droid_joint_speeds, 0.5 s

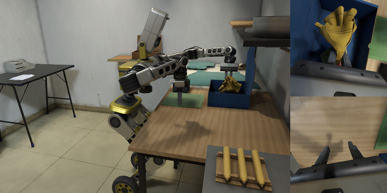R joints 123 72 -101 126 -70 100 -135, 323 -280 882, 0 0 -100, -17 99 0, 59. L joints 100 36 -91 64 119 -84 -60, 561 167 873, 1 -47 -88, -100 -2 1, 15. Torso joints 222. Base. Camera 526 -1364 1307, -32 88 -34, 94 33 -4

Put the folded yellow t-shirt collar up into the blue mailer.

[0.00, 0.00, 0.00, 0.00, 0.00, 0.00, 0.00, 0.46, -0.04, 0.01, 0.01, 0.00, 0.01, 0.02, -0.02, 0.92, 0.000, 0.000, 0.000, 0.000]
